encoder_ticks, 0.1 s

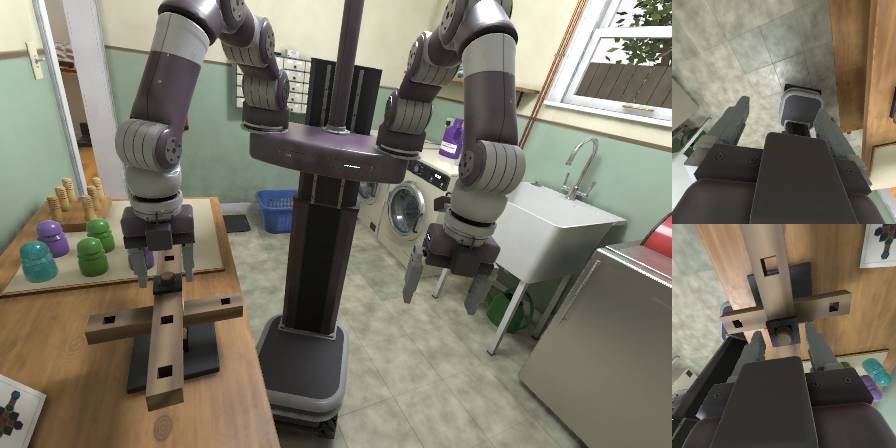R joints 3 52 9 85 0 35 -32, 524 -209 990, -1 0 -100, 49 -87 0, 59. L joints 8 41 17 83 0 40 -8, 515 251 1038, 0 0 -100, 0 -100 0, 94. Torso joints 849. Base. Camera 932 73 1351, -89 -2 -45, -10 98 15
2077,2638,2148,3011,2048,2445,1682,59,2138,2513,2237,2989,2048,2502,1958,94,849,0,0,2048

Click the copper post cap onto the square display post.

2109,2588,2155,3055,2049,2445,1649,59,2137,2512,2237,2990,2048,2501,1959,94,849,0,0,2048
